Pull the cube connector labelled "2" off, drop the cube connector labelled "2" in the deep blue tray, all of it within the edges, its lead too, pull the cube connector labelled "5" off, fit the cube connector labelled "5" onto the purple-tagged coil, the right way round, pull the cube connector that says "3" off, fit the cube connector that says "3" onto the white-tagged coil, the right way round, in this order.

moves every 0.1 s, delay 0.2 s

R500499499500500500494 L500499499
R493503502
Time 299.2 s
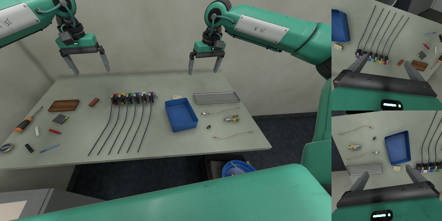C550 R541582378500600500401500483110e618541327 L424573367500600501401500483110e365535295

R482508506500501500487
R470514511
R460518515501501500490
R456521517501502500500
R456521517500502500489
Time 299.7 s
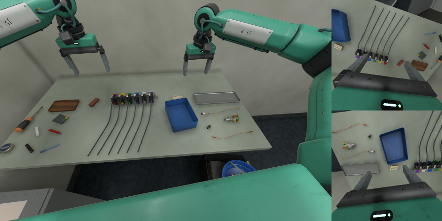C550 R531587382500600499401500485084e611542331 L424573367500600500401500483110e365535295

R456521517500502500500
R456521517501502500490e453506518
R456522517
R455521518501501500489
R456521518501502500500
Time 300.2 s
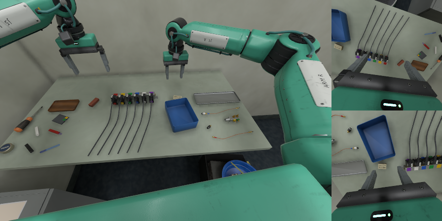C550 R507599393500600499401500488062e589545342 L424573367500600500401500483110e366535295

R456521518501502500489
R458524517501502501500
R460528516501502501500 L501499498
R468534513
R477541509
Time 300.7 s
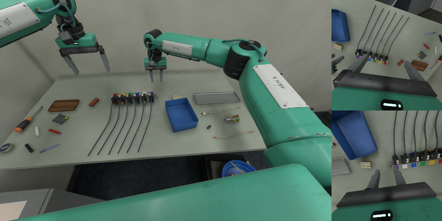C550 R484612403500600499400500492040e562552348 L424573366500600501401500483110e366535295

R487540505
R496532502501500500497
R501519500
R502507499
hold
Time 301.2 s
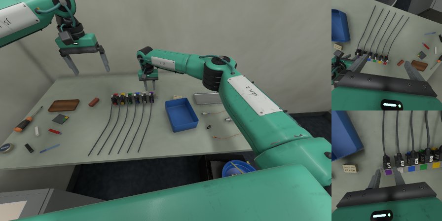C550 R474632407501600499400500492037e545564347 L424573366500600500401500483110e366535295

hold
hold
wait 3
R502498498
R503498497
hold
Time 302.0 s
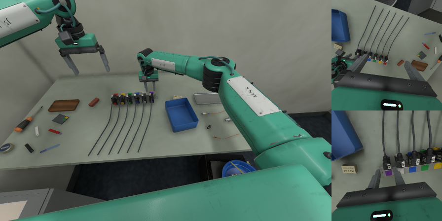C550 R474632407500600500400500492037e546565347 L424573366500600500401500483110e366535295

hold
hold
R500507500
R500516502500500501500
R500521502
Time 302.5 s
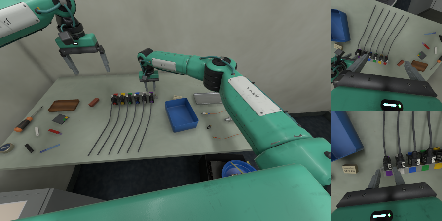C550 R475633407500600500400500492037e546565347 L424573366500600500401500483110e366535295

R500521502
R500520500
R501516499
R502509499
R502502499
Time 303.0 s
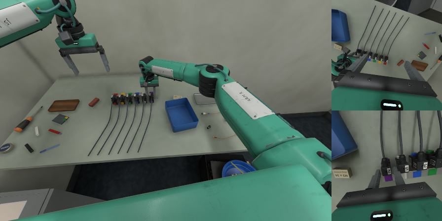C550 R474644408499600499400499492037e543571346 L424573366500600500401500483110e366535295

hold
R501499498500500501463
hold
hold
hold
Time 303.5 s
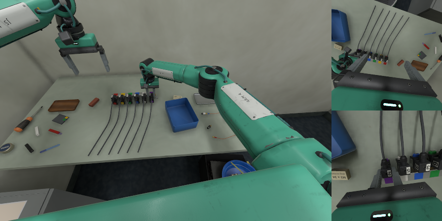C550 R474646408499600500400499492028e543573346 L424573366500600501401500483110e366535295

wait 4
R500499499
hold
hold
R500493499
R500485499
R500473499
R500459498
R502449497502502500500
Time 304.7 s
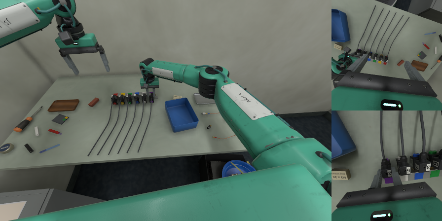C550 R474645407499600499400499492028e543572346 L424573366500600500401500483110e366535294

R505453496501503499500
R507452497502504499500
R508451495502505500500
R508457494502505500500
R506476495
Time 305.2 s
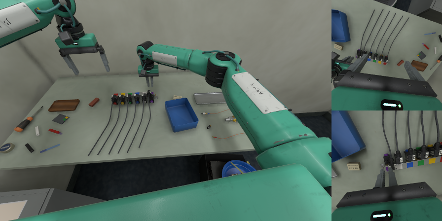C550 R475621407500600502400500496000e549559348 L424573366500600501401500483110e366535295

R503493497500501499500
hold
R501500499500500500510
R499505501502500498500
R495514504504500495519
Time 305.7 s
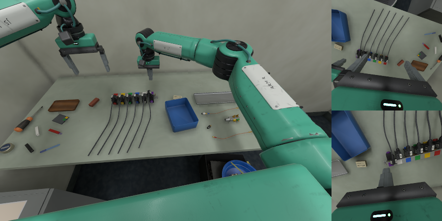C550 R477610406501600504400501501000e552552348 L424573366500600501401500483110e366535295

R490524506506500491500
R486531509509500488513
R485535510510500487500
R485535511510499487508
R488529509509499488500
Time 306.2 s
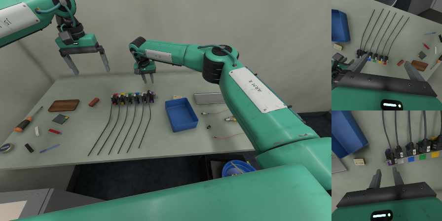C550 R472622410516598514401515502036e535558345 L424573366500600500401500483110e366535295

R491522506507500491500
R495513503505500495500
hold
R502499499
R502499499500500500500
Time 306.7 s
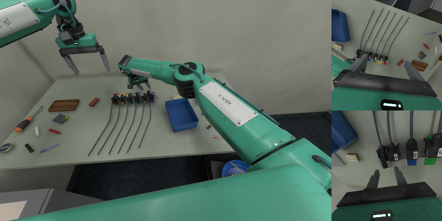C550 R467635414531592525405531504044e519566340 L424573366500600500401500483110e366535295

hold
hold
hold
hold
R503498498
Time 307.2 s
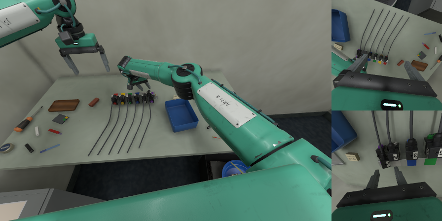C550 R466635414532591525405531504044e518566339 L424573366500600501401500483110e366535295

R504498498
hold
hold
hold
R506509499498500500500
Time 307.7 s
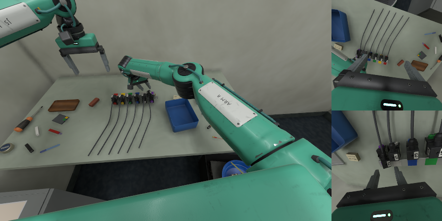C550 R467635414531591525405531504044e519566340 L424573366500600500401500483110e366535295

R510518500496500501500
R510522500
R509518501
R506510500500500500500
hold
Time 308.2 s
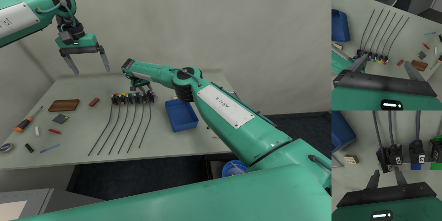C550 R469642415531593522405531503044e519570339 L424573366500600500401500483110e366535295

hold
R502498497500500500460
R502499498500500500460
R502499498500500500467
hold
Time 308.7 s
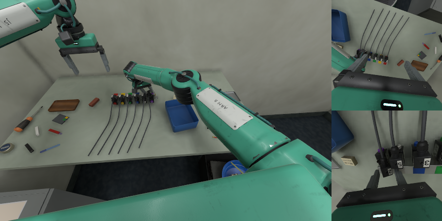C550 R470644415531593522405531503034e519572339 L424573366500600501401500483110e366535295

R502499498
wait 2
R502487498
R502474498
R503463498
R503458497500501501500
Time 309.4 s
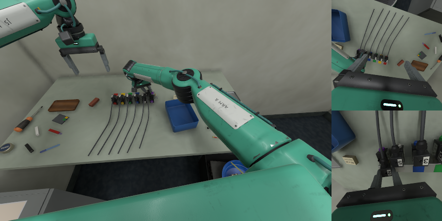C550 R470641415531592522405531503028e519571339 L424573366500600500401500483110e366535295

R505453495501502501500
R508451494502504501500
R509450493502505501500
R510450492502505501500
R512449490503506502500
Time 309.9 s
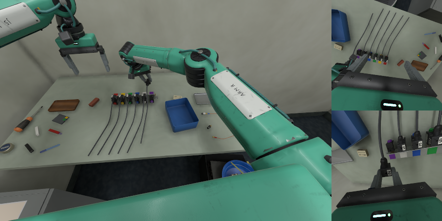C550 R472617413531592523405530508028e528556343 L424573366500600500401500483110e366535295

R515449488504508502500
R517449487505509502500
R517450487505509503500
R518451488504509503500
R521453489504509502500
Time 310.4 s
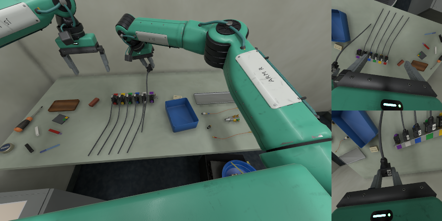C550 R479590408531592526406525522028e540539344 L424573366500600500401500483110e366535295

R524456490505509502500
R527460491505509502500
R531466494504509503500
R535472496504510503500
R540479498505510502500
